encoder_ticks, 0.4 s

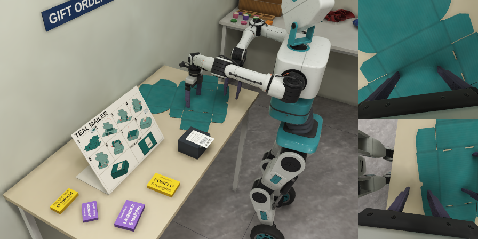R joints 89 25 -96 115 -96 84 3, 368 -57 50, 5 0 -100, 100 -4 5, 60. L joints 96 -1 -121 53 -66 69 -136, 565 22 15, 1 0 -100, -7 -100 0, 128. Torso joints 382. Base. Camera -18 1540 1135, 32 -72 -62, -91 -41 0
3061,2337,951,3362,951,3007,2083,60,3141,2039,672,2651,1301,2838,498,128,382,0,0,2048

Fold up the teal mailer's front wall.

3073,2528,939,3350,985,2996,1781,60,3133,2039,672,2653,1302,2835,491,128,381,0,0,2048
